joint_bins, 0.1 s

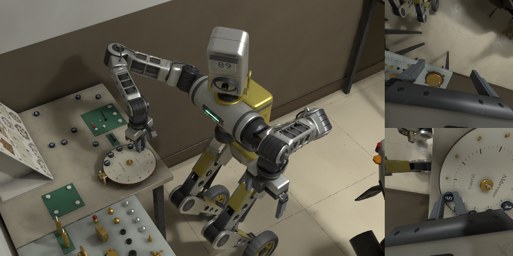R joints 114 46 -103 125 -74 85 -31, 338 -149 43, 0 0 -100, 96 29 -1, 22. L joints 0 143 4 67 140 -111 -11, 323 466 334, 0 0 -100, 0 100 0, 110. Torso joints 235. Base. Camera 1021 1009 1469, -45 -55 -70, -78 62 1

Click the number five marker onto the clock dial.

129 128 130 129 130 129 128 0 129 128 128 128 128 128 128 255 128 128 128 128
